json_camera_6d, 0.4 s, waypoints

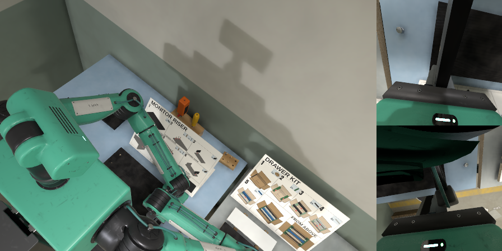R -133 366 1199, -14 48 87, 76 61 -22, 0. L -69 335 1327, -14 49 86, -76 -61 22, 16. Base. Camera 1378, 14 -48 -86
{"right": {"position": [-0.133, 0.366, 1.199], "rotation": [0.638, -0.626, 0.448, 0.758, 0.614, -0.220], "gripper": 0.000}, "left": {"position": [-0.069, 0.335, 1.327], "rotation": [-0.632, 0.624, -0.459, -0.762, -0.610, 0.220], "gripper": 0.016}, "base": [0.000, 0.000, 0.000]}

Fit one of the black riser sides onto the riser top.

{"right": {"position": [-0.136, 0.376, 1.216], "rotation": [0.631, -0.633, 0.449, 0.765, 0.606, -0.220], "gripper": 0.000}, "left": {"position": [-0.072, 0.345, 1.342], "rotation": [-0.629, 0.628, -0.459, -0.766, -0.602, 0.225], "gripper": 0.000}, "base": [0.000, 0.000, 0.000]}
